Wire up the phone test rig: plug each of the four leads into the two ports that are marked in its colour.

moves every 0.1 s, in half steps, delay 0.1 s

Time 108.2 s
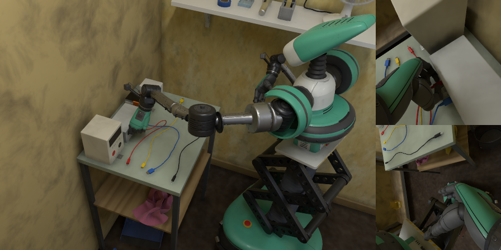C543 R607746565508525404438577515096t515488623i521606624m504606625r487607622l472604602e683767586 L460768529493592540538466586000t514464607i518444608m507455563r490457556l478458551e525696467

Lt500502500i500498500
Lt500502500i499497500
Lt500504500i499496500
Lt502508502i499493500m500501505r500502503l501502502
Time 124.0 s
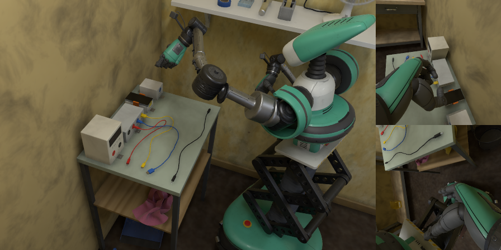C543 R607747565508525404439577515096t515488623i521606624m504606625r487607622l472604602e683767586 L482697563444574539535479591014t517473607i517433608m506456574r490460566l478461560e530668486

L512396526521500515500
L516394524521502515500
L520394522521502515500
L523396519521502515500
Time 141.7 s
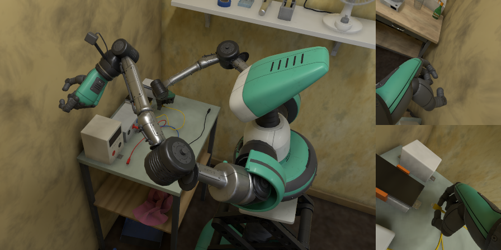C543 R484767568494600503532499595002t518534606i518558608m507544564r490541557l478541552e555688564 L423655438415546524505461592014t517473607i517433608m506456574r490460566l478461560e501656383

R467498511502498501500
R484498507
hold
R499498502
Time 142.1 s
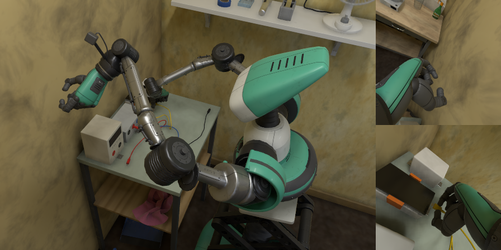C543 R477767571494600503531499595002t518534606i518558608m507544564r490541557l478541552e550690561 L423655438415546524505461592014t517473607i517433608m506456574r490460566l478461560e501656383

hold
hold
hold
R498498499
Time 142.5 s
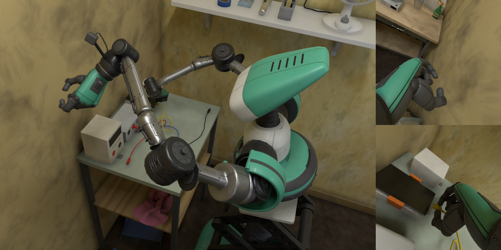C543 R477767571494600503531499595002t518534606i518558608m507544564r490541557l478541552e550690561 L423655438415546524505461592014t517473607i517433608m506456574r490460566l478461560e501656383

R497498500500498500500
R494498500
R496500502
hold
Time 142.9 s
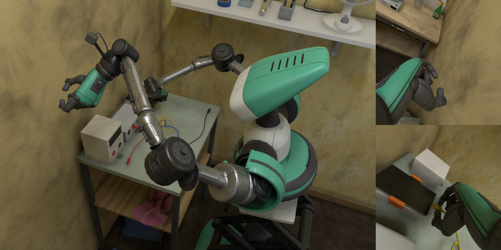C543 R476766571494600503530499595002t518534606i518558608m507544564r490541557l478541552e550690561 L423655438415546524505461592014t517473607i517433608m506456574r490460566l478461560e501656383

hold
hold
R497500500t500504499i502493497m500501500r500501500
Rt500505498i502492496m500501499r500501499l500501499
R497500500t500506498
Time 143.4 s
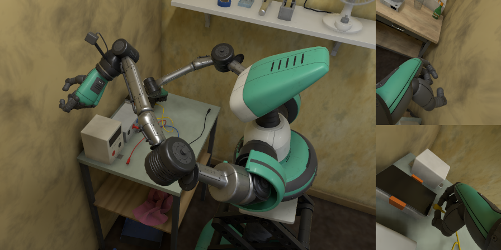C543 R476767571494600503530499595002t517534606i518558608m507544564r490542557l478541552e550690561 L423655438415546524505461592014t517473607i517433608m506456574r490460566l478461560e501656383

R497500500i501492496r500501499
Rm500500499r500501499l500500499
hold
hold
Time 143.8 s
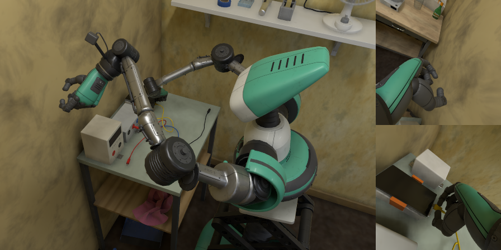C543 R476767572494600503530499595003t517534606i519558608m507545563r490543556l478542551e550690560 L423654439415546524505461592014t517473607i517433608m506456574r490460566l478461560e501656383

Rt501508496i501490494
R497500500t502514493i502486491m500500501l501500501
R490500502t503516491i503484489
R486500504t503517491i504483489l501500500
R487500503m500500499
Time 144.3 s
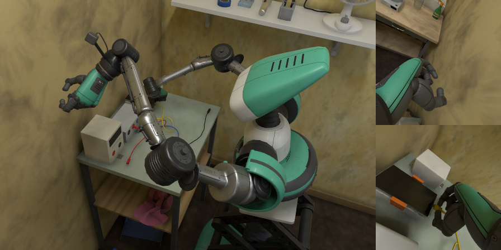C543 R475767572494600503530499595002t516534606i519557608m507545563r490543556l478542551e549690560 L423654438415546524505461592014t517473607i517433608m506456574r490460566l478461560e501656383

R492500501
hold
hold
R497500500t503512495i503488493
R500500500t501503498i501496498
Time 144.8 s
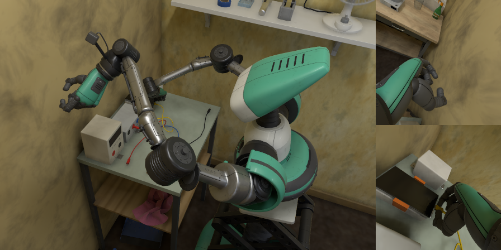C543 R474767572494600503530498595001t515535606i518557608m507545563r490543556l478542551e548691559 L423654438415546524505461592014t517473607i517433608m506456574r490460566l478461560e501656383

Rt500499500i500501500
Rt500498500
Rt500497500i500502500
Rt500497501i500502500
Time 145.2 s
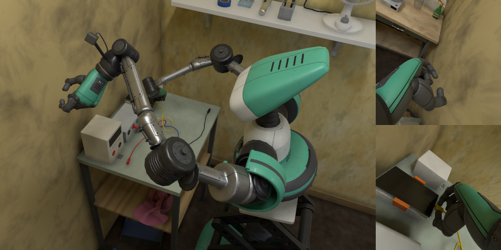C543 R474767572494600503530499595004t515534606i518559608m507545562r490543556l478542551e549691560 L423655438415546524505461592014t517473607i517433608m506456574r490460566l478461560e501656383

Rt500495500i499506499m500499502r500499502l500499501
Rt501497500m500499506r500498503l500499503
Rt502499500r500497505l500499503
Ri500501500m500500506r500499506l501499505
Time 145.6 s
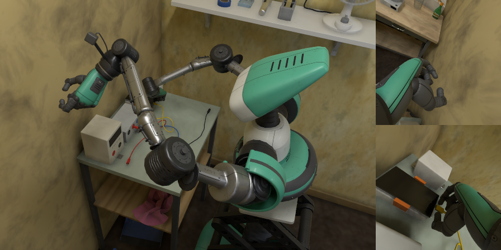C543 R474767572494600503530499595010t515529606i518564607m507544565r490542558l478541552e549691560 L423655438415546524505461592014t517473607i517433608m506456574r490460566l478461560e501656383

Rm500500506r500499505l500499503
Rr500500504l500500503
R507500498502502507500m500500504l500500502
R518502494506508518500r500500502
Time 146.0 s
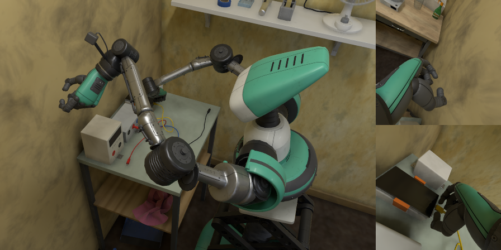C543 R474767572494600503530499595010t517529607i518565607m507544572r490540564l478540557e549691560 L423655438415546524505461592014t517473607i517433608m506456574r490460566l478461560e501656383

R527504489508512525500
R529502488508514528500l500500501
R523502488506510524500
hold
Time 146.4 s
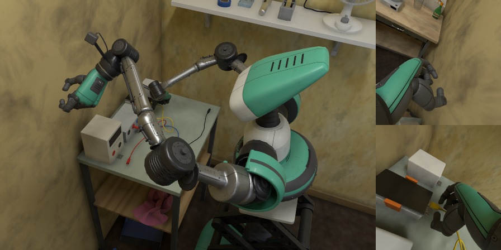C543 R478767570479597509537499593010t517529607i518565607m507544574r490540566l478540558e554690564 L423655439415546524505461592014t517473607i517433608m506456574r490460566l478461560e501656383

R504500498500502503500
Rl501499501
R500500500
R499500502t500505500i500495501
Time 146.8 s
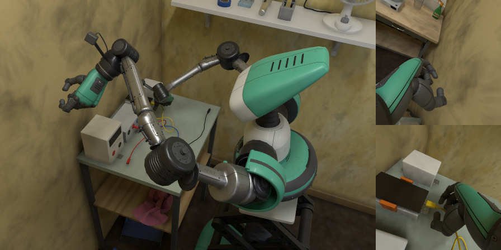C543 R479767570474596511539500592010t517529607i518565607m507544574r490540566l478539559e556690565 L423655438415546524505461592014t517473607i517433608m506456574r490460566l478461560e501656383

R496502502
R495502503i500495500
Ri501495500
R499500502
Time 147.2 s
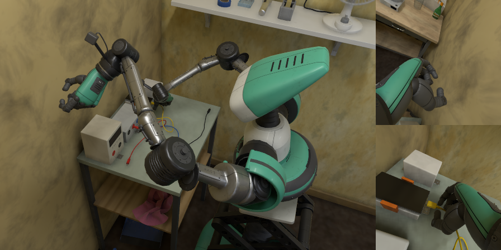C543 R479768570474596511539500592004t517534607i518560608m507544574r490540566l479539560e555690565 L423655438415546524505461592014t517473607i517433608m506456574r490460566l478461560e501656383

Rt500501500i500498500
Rt500502500
R500498500t500500499i500498499
Rt501504497i501493496m500500498r500500498l500501498
Rt500500499i500499499m499500500r500501500l500501500
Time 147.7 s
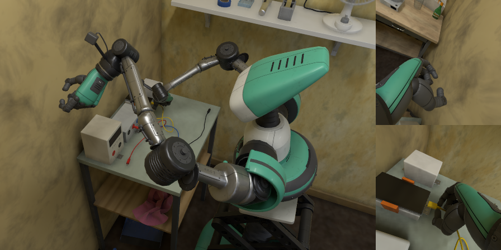C543 R478768570474596511539500592000t517536607i518557608m507544574r490540566l479539560e555690565 L423655438415546524505461592014t517473607i517433608m506456574r490460566l478461560e501656383

Rt501504498i501496498m500500498r500500499l500500499
Rt501507497i501494497m500500497r500500497l500500497
R496500502t502510496i502491496r500500497l501500497
R493500502i502491495m500500497r500500497
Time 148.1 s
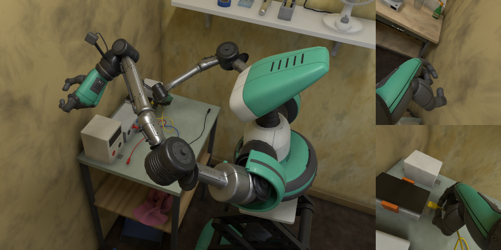C543 R478768570474596511539500592000t517537605i519554607m506544573r490540565l479539559e555690565 L423655438415546524505461592014t517473607i517433608m506456574r490460566l478461560e501656383

R487498503t502510495i502490495m500500497r500500497l501501498
R483498501500498500500t502511494i501488493m500500497l500500498
R480498502t502513493i501487492m500500497r500500497l500500498
R479498503i503487492m500500497r500501497l500500498
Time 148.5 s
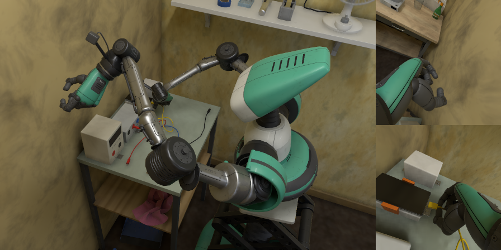C543 R478768571475596511539500592000t516539604i519554607m507544568r490540561l479540555e555691564 L423654439415546524505461592014t517473607i517433608m506456574r490460566l478461560e501656383

R480498502m500500497l500501498
Rm500500497r500501498l500501498
hold
Ri503486492m500501498r499501498l500501499
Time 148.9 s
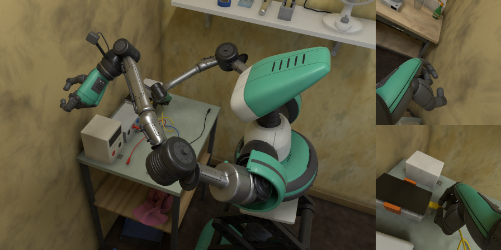C543 R477768571475596511539499592000t515540604i519554607m507544565r490541558l479541552e554691564 L424654438415546524505461592014t517473607i517433608m506456574r490460566l478461560e501656383

hold
R483496499
R480496496
hold
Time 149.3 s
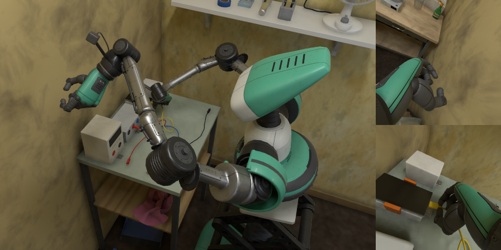C543 R477768571475596512539499592000t515540604i519554607m507545563r490542556l478542551e554691564 L424654438415546524505461592014t517473607i517433608m506456574r490460566l478461560e501656383

hold
hold
R493498499
R503500500
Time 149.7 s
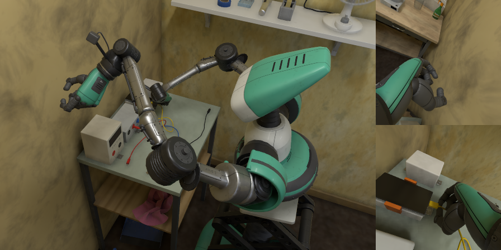C543 R477768571475596512540499592000t516541604i519554607m507545563r490542556l478542551e553691563 L424654438415546524505461592014t517473607i517433608m506456574r490460566l478461560e501656383

R506500500
hold
Rt503512494i503488491r500501500
Rt502509496i502492495r500501499l500500499
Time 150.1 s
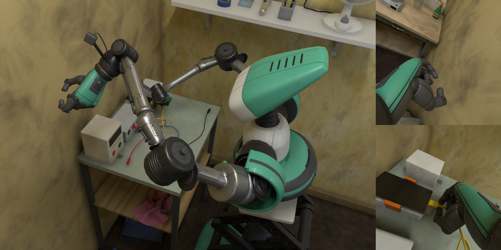C543 R477769570474596511539500592000t517542604i520550606m507545562r490542556l478542551e555691564 L422655438415547524504461592014t517473607i517433608m506456574r490460566l478461560e501656383

R500498500t501505499i501495498
hold
hold
Ri501494496
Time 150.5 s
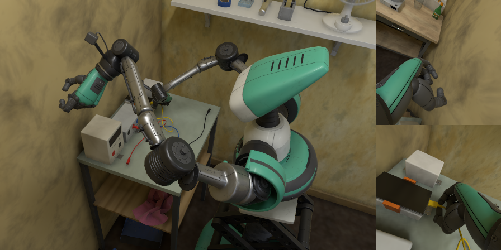C543 R478769571474596511539500592000t517541605i520551608m507545562r490543555l478542550e555691564 L423655439415546524505461592014t517473607i517433608m506456574r490460566l478461560e501656383

Rt502506497i501493496
R502500501
hold
hold
Rr500501500l500500501
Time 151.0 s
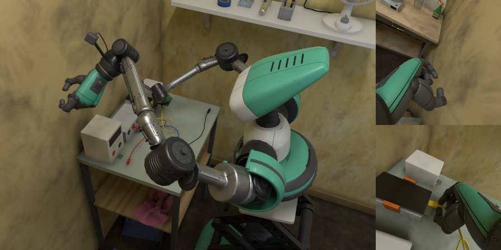C543 R478769571474596511539500592000t517541605i519551608m507545563r490543555l478542550e555691564 L423655438415546524505461592014t517473607i517433608m506456574r490460566l478461560e501656383

Rt501502499i500498498m500500502r500499502
Rt501495500i499506499m500499505r500498506l501498505
Rt501491501i499510500m500499510r500499507l502497506
Ri499511500m500499507r500499505l501498507
Rt500494501
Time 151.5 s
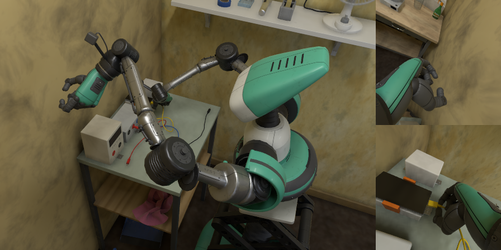C543 R478769571475596511539500592000t517538605i519556607m507544567r490541560l478540555e555691564 L423655438415546524505461592014t517473607i517433608m506456574r490460566l478461560e501656383

Ri500502500m499500502r500500502
Rm499500503r500500502l500500501
Rr500500502
Rm500501503r500500502
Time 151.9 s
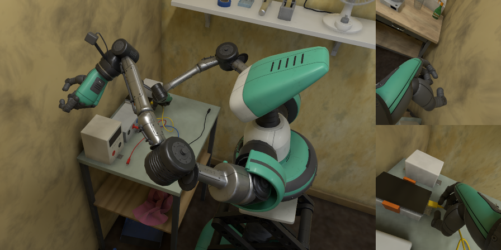C543 R478769571474596511539500592006t517532606i518562607m506543572r490541564l478539559e555691564 L423655438415546524505461592014t517473607i517433608m506456574r490460566l478461560e501656383

hold
Rr500499501
hold
hold
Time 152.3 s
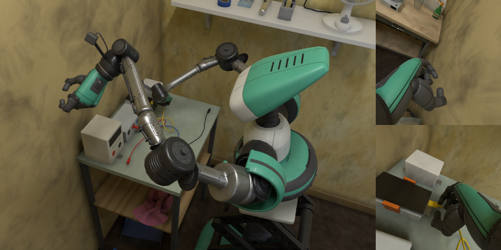C543 R478769571474596511539500592006t517532606i518562608m506544575r490540566l478539559e555691564 L423655438415546524505461592014t517473607i517433608m506456574r490460566l478461560e501656383

R500496497t500503500i500497500
R500494497t500505500i500495500m500500499
hold
Rt500500499i500499499
R496498499t501504497i501495497m500500498r500501498l501500499
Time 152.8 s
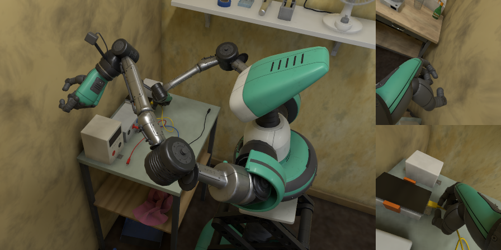C543 R478768570475596511539500592000t517536606i518558608m506544574r490540566l478539559e555690564 L423655438415546524505461592014t517473607i517433608m506456574r490460566l478461560e501656383

R490498499t500501500i500499500m500500501r500501500l501500500
R487498500t501502499i501496499m500499500r500500499
R486496501t501505497i501492496m500500497r500500498l500501498
Rt502511493i503486492m500500497r500500497l500500497
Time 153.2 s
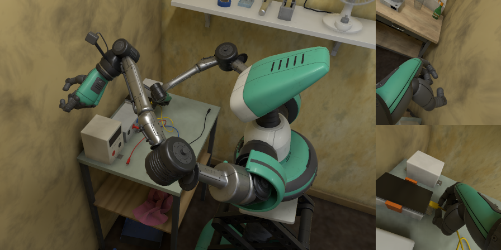C543 R477768570475596511539499592000t517537605i519557607m506543574r490540565l479539559e554691564 L423654439415546524505461592014t517473607i517433608m506456574r490460566l478461560e501656383

Ri502487492m500500497r500500497
Rt502510495i502488494m500500497r500500497l501501498
Rt502508497i502490496m500500497r500500497l501501498
Rt501507497i499491496m500500497l500500498
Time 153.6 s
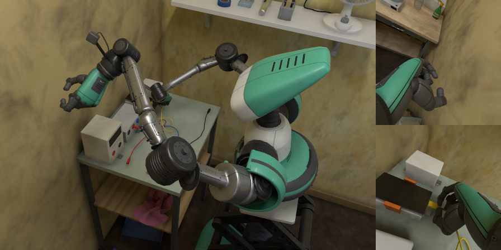C543 R477768570475596511539499592000t518539604i522555606m506543569r490540561l479540556e554691564 L424654439415546524505461592014t517473607i517433608m506456574r490460566l478461560e501656383

R490496499t500505498i498493497m500500499r500500499l500500499
R497496497t499499500i496500499m500500503r500500502l500500502
R507500495t500494502i498508501l500499504
Rt500492502i498509501r500501504l500500503
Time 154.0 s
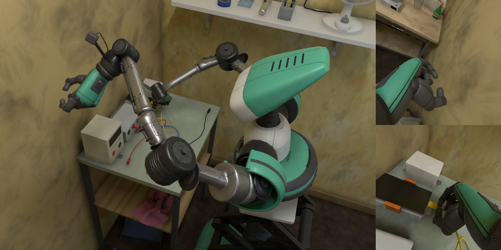C543 R477768570474596511539500592000t517539605i519554606m506543568r490540560l479540555e555691564 L423654438415546524505461592014t517473607i517433608m506456574r490460566l478461560e501656383

Rt500493502i498509502m500500502r500501503l500500503
Ri499504501m500500502r500500502l500500502
Rt500499500i500501500m500500502r500500502
Ri500499500m500500502
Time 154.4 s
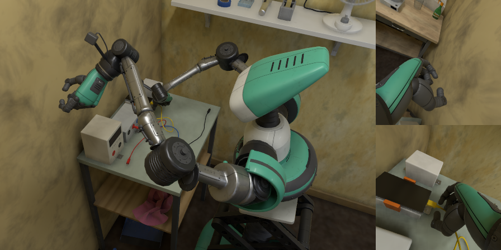C543 R478768570474596511539500592008t517530607i518564608m506543572r490541564l478539559e555690564 L423654438415546524505461592014t517473607i517433608m506456574r490460566l478461560e501656383

Rt500499500i500501500m500500502r500499501
R501492498t500495500i500504500
R504484498
R509470495
R516458487
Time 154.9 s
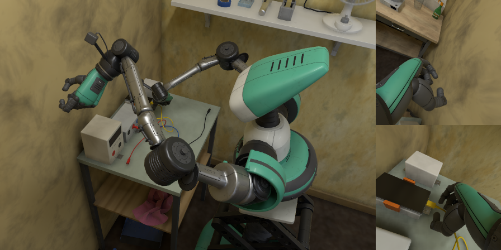C543 R478766570474596511539500592013t517527607i518567608m506543574r490540566l478539559e556690565 L423655438415546524505461592014t517473607i517433608m506456574r490460566l478461560e501656383

R520458464500494500500
R523468436500488500500
R523480410500480500500e503476497
R522488396500476500500
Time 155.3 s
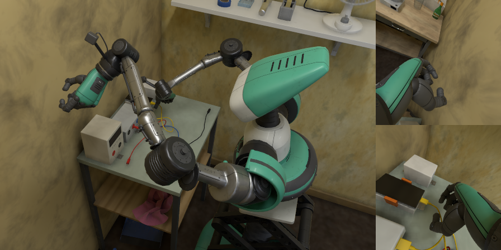C543 R481759565474596511536500593015t517526607i518568608m506543574r490540566l478539559e559686566 L423655439415546524505461592014t517473607i517433608m506456574r490460566l478461560e501656383

R515496385500468500500
R509502380500462500500
R504504380499458502500
R501504381499456502500
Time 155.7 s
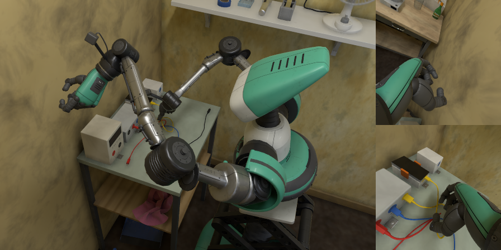C543 R485758540472596505514499599015t517526607i518568608m506543574r490540566l478539559e555683563 L423655438415546524505461592014t517473607i517433608m506456574r490460566l478461560e501656383

R501504378497456500500
R501504378500456500500e455490460
R499504379499456502500
R499504379499456502500
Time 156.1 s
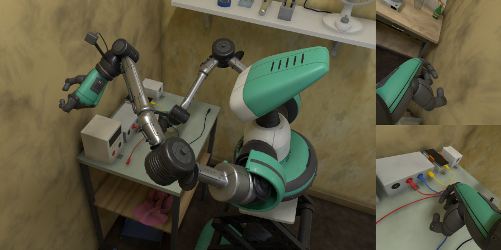C543 R485758518471596497487499599015t517526607i518568608m506543574r490540566l478539559e547682556 L423655439415546524505462592014t517473607i517433608m506456574r490460566l478461560e501656383

R499504379499456502500
R500506382499456502500
R495514400499458502500
R493526424500464500500
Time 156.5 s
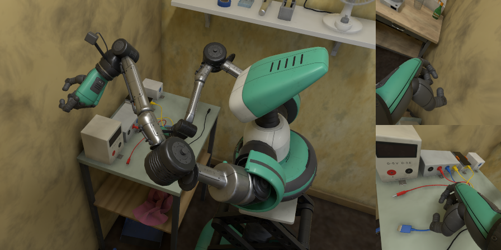C543 R484760489473595487453499589015t517526607i518568608m506543574r490540566l478539559e537682546 L423654438415546524505461592014t517473607i517433608m506456574r490460566l478461560e501656384

R493532452500474500500
R494530476497482500500
R495520493
hold
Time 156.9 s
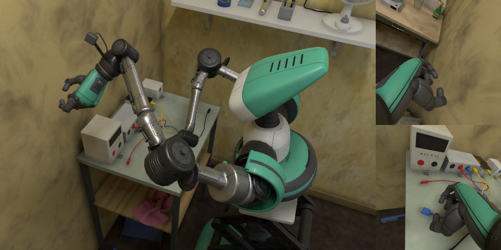C543 R483765478476595483438498578015t517526607i518568608m506543574r490540566l478539559e533685540 L423655438415546524505461592014t517473607i517433608m506456574r490460566l478461560e501656384

hold
hold
R497508497
R495520493
R492534491500500503500
